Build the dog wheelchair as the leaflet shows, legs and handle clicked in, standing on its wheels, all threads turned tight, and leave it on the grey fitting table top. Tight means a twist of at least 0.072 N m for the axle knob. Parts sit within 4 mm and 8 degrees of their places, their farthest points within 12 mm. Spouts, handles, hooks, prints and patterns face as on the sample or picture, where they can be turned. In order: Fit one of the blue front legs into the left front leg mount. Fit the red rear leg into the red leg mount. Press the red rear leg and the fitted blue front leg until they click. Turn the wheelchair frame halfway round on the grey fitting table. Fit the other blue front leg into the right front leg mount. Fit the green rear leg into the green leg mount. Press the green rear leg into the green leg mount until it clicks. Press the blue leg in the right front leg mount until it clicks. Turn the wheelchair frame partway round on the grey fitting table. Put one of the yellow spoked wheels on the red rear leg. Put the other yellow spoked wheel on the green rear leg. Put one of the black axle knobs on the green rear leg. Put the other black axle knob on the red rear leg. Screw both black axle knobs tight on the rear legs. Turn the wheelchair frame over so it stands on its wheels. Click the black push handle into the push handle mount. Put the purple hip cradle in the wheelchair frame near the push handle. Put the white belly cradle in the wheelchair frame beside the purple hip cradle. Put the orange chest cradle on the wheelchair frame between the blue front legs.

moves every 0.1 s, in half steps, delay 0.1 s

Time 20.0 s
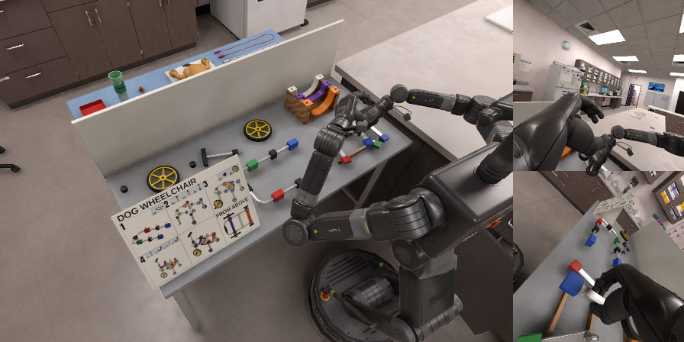C553 R624762506488599512410495456015t515531624i524561626m506561625r490542556l478542551e721708485 L593678452582541540515552416029t515475624i524431625m506431625r490460566l478461559e541738374

R514476502510500507500 L541570532503522530500
R516478503510500507500 L537570531503522530500
R516476503510500509500 L534572531503522530500
R516476503510500509500 L531574531503522530500
R516476503509500508500 L527574530503522530500
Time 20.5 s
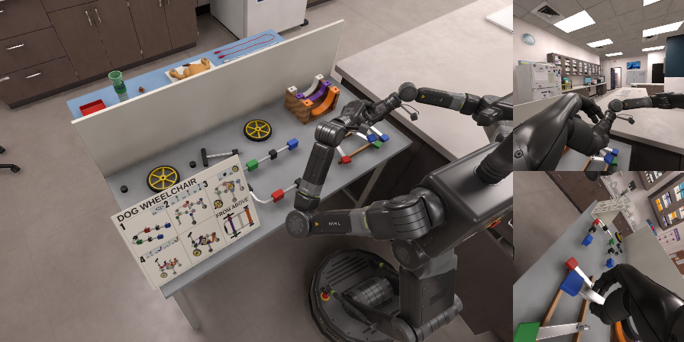C553 R627756508481596520411492456015t515531624i524561626m506561625r490542556l478542551e728707483 L603698461575562524483553417029t515475624i524431625m506431625r490460566l478461559e544740381

R516478503509500508500 L524572530504522528500
R516478503510500507500 L521574530504522528500
R516476503510500507500 L517574529503522530500
R516474503509500508500 L513574531503522530500
R517476505509500508500 L509574532503522530500
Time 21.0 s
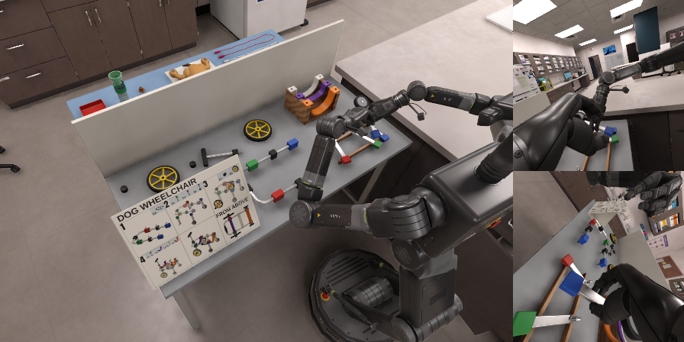C553 R631750510474592529411489455015t515531624i524561626m506561625r490542556l478542551e735705481 L609720469560579511453546425029t515475624i524431625m506431625r490460566l478461559e548740388

R516476503510500507500 L506574532503522530500
R516476503512500508500 L503572532504522528500
R516476503510500507500 L500570533504522528500
R516478503509500508500 L496572534503522530500
R514478502507500507500 L495570536503522530500
